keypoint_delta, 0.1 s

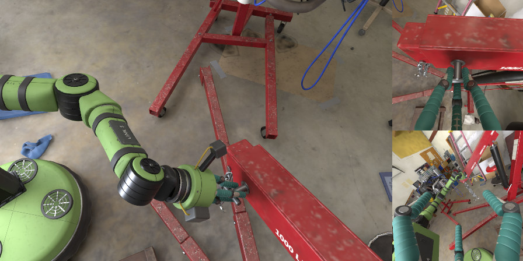R -536 380 -169, 89 7 46, 45 9 -89, 102. L 123 586 157, 81 58 8, 56 -72 -40, 20. Camera 1550, 6 88 46, 100 -7 0

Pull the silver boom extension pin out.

R500500500497499505501500497 L488498495489515508511485492
